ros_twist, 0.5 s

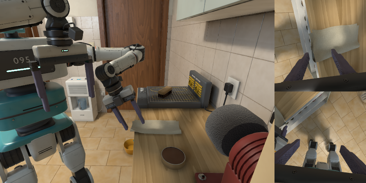R 365 72 213, 0 0 -100, 0 -100 0, 128. L 399 306 31, 30 29 -91, 65 64 42, 70. Camera 820 -72 408, -67 64 -37, 69 72 -1

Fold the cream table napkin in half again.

right_twist: {linear: {x: 0.000, y: 0.000, z: 0.000}, angular: {x: 0.00, y: 0.00, z: 0.00}}
right_gripper: {position: 0.128}
left_twist: {linear: {x: 0.030, y: 0.028, z: -0.025}, angular: {x: 0.07, y: -0.06, z: 0.00}}
left_gripper: {position: 0.070}
